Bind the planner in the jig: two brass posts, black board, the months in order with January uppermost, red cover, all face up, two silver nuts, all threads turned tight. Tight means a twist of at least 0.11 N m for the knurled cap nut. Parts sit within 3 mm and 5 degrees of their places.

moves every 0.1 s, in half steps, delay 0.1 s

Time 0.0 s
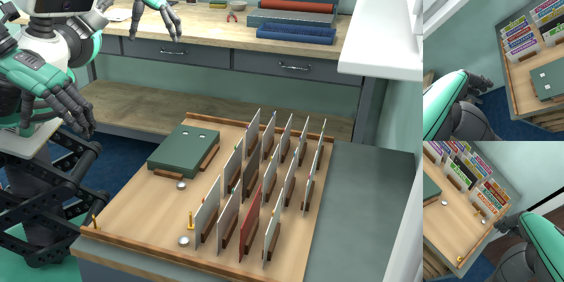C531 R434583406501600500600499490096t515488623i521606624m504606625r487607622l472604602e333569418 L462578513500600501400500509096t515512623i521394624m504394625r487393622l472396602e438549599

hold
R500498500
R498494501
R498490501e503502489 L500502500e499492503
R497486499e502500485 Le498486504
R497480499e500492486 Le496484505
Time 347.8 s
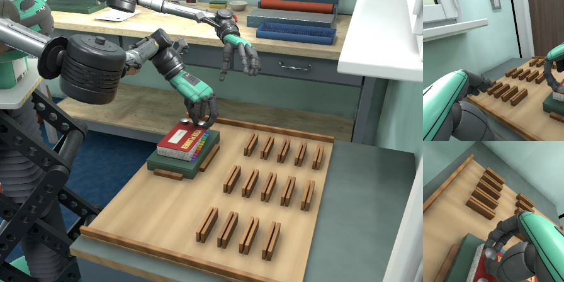C531 R494623483504600499589496454013t512534623i524561624m506563625r490541556l477542551e451561412 L516609527489578438442545568096t515512623i521394624m504394625r487393622l472396602e429567587

Rt509520493
Ri498490497m499489495
Rt510521492
Rt509524490i498488495m499487494l501499500
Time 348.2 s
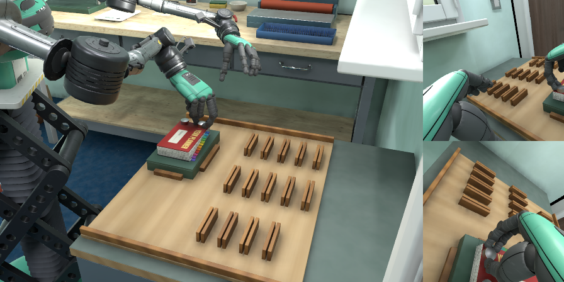C531 R493623483504600498584496445013t513534623i524561625m506562624r490542556l476542551e451563415 L516609527489578438442545568096t515512623i521394624m504394625r487393622l472396602e429567587

Rt509528488i497485495m500486494
R502502499500502500500t509529487i497485494
R502502499500516500500
R500502500500530500500e504506528
R503502501500536500500
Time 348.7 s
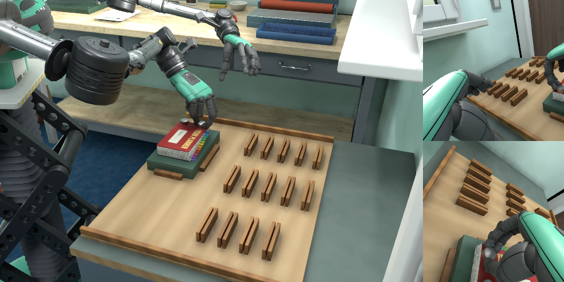C531 R493623483504600498579496439012t513534623i524561624m507562624r490542556l476542551e451563416 L516609527489578438442545568096t515512623i521394624m504394625r487393622l472396602e429567587

R503502501500536500500
R500502500500524500500
Rt512528487i497488495m498485492
hold
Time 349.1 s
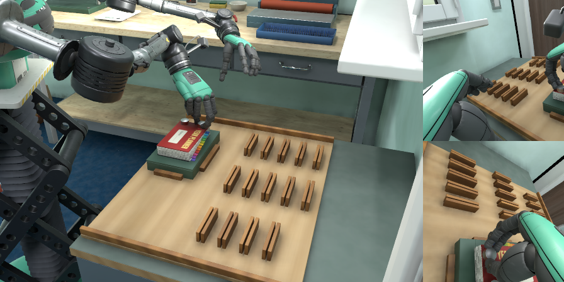C531 R494623483503600498565496424012t511534623i524560624m507563625r490543556l476541551e452565422 L516609527489578438442545568096t515512623i521394624m504394625r487393622l472396602e429567587

hold
Rt514529487i497487495m500486493
R501502497t507515495i498493498m501493497
Rt499500500i500499500m501500500l499500500
Rt499499500i500501500m500501500
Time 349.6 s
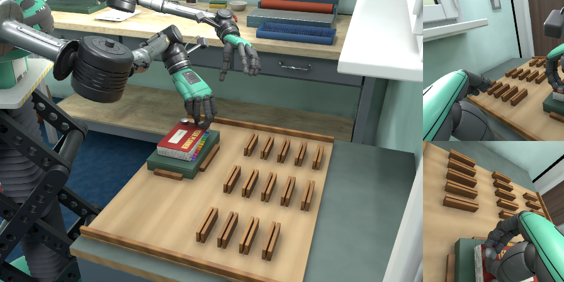C531 R494623483503600498565496425011t512534623i524561624m505561624r490543556l476541551e452565422 L516609527489578438442546568096t515512623i521394624m504394625r487393622l472396602e429567587

Rt500499500m500501500
Rt500498500i500502500m500502500
Rt500498500i500502500m500503500
R500502500t502489500i500510500m500509500r500499504l502499503
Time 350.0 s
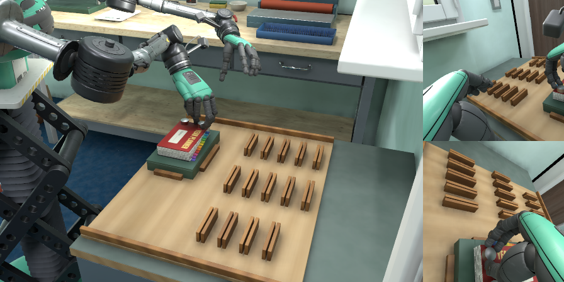C531 R494623483503600498565496424016t511532623i525563624m505564624r490543556l475541551e452565422 L516609527489578438442545568096t515512623i521394624m504394625r487393622l472396602e429567587

Rt504480501i499515501m501514501r500498506l502499504
Rt505472501i499519501m501518501r500497507l502500504
Rt503476501i499519501m501518501r500499505l502500504
Rt501481501i500517500m500517500r500500504l502499504
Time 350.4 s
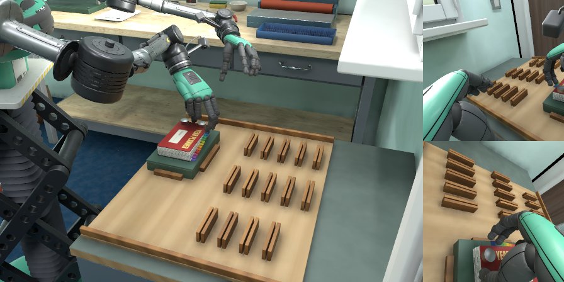C531 R494623483503600498565496424053t514514624i524581626m506582625r490540563l477540555e452565422 L516609527489578438442545568096t515512623i521394624m504394625r487393622l472396602e429567587

Ri500509500m500509500r500500502
Rt500497500l501499502
hold
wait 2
R500490500
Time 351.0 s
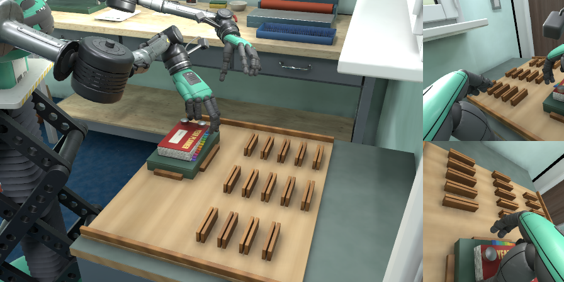C531 R494624483503600498565496424079t515499624i524594626m506594625r490540566l479539559e452565422 L516609527489578438442545568096t515512623i521394624m504394625r487393622l472396602e429567587

R500474500
R500452496e510470494
R496434490e518444487
R487422475e516426469
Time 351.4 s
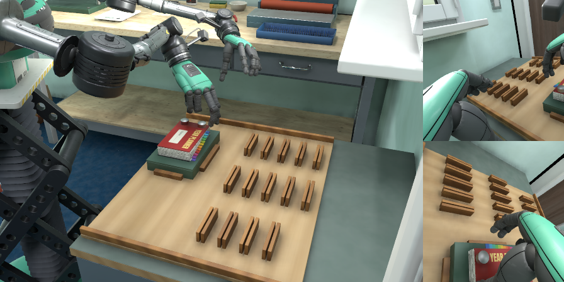C531 R494616482503600498565496424079t515499624i524594626m506594625r490540566l479539559e453562421 L516609527489578438442545568096t515512623i521394624m504394625r487393622l472396602e429567587

R472420449e507414444
R462428425e494404423
R454444408e480402416
R450454406e466404413
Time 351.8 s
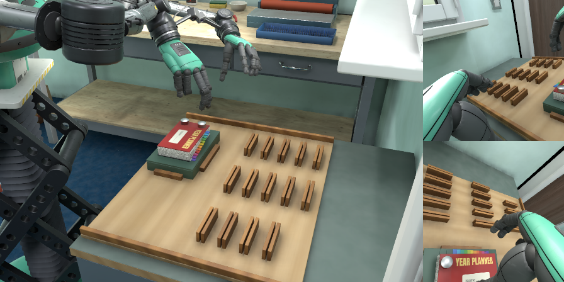C531 R487601470504600498565496424079t515499624i524594626m506594625r490540566l479539559e454544410 L516609527489578438442546568096t515512623i521394624m504394625r487393622l472396602e429567587

R452460409e456410419
R459466424e456436433
R469476444e461468449
R481486467499500503500
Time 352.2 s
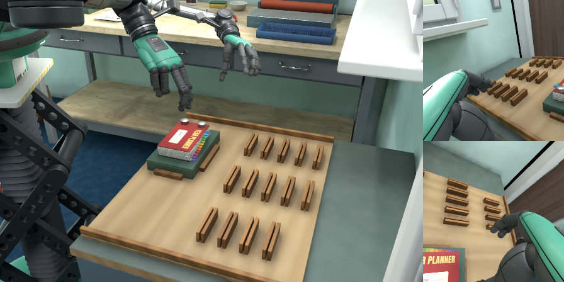C531 R478592453504600498565496424079t515499624i524594626m506594625r490540566l479539559e445527393 L516609527489578438442545568096t515512623i521394624m504394625r487393622l472396602e429567586

R493494485
R500496496
hold
hold
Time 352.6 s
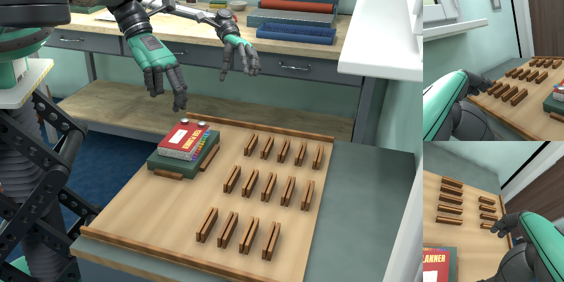C531 R476591449503600498565497424079t515499624i524594626m506594625r490540566l479539559e441525388 L516609527489578438442545568096t515512623i521394624m504394625r487393622l472396602e429567587

hold
hold
hold
hold
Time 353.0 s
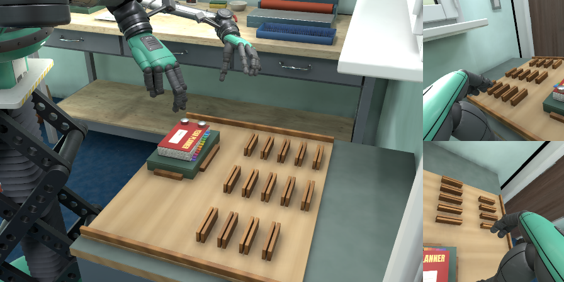C531 R476591449503600498565497424079t515499624i524594626m506594625r490540566l479539559e442525388 L516609527489578438442545568096t515512623i521394624m504394625r487393622l472396602e429567587

hold
hold
hold
hold
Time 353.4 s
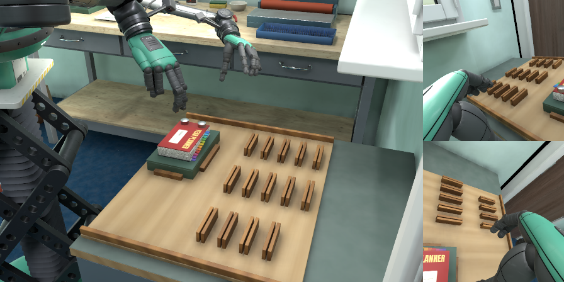C531 R476591449503600498565497424079t515499624i524594626m506594625r490540566l479539559e442525388 L516609527489578438442545568096t515512623i521394624m504394625r487393622l472396602e429567587

done
